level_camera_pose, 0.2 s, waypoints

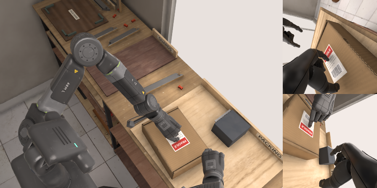R 272 994 347, 44 86 25, -13 -22 97, 53, tips 15 1 125, 15 93 125, 6 43 74, -9 40 66, -22 39 60. L 127 1050 516, 35 84 42, -54 -19 82, 47, tips 15 -7 124, 14 -95 124, 6 -43 74, -10 -40 66, -22 -39 60. Base. Camera 1158, 0 83 55, 100 0 0
R568749337544586525487478597053t500500500i500500500m500500500r500500500l500500500 L532763379535584542446481582047t500500500i500500500m500500500r500500500l500500500 B500500500

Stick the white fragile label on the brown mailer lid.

Rm500500499 L532761378537585539447485583039t500495500i501509501l500500499
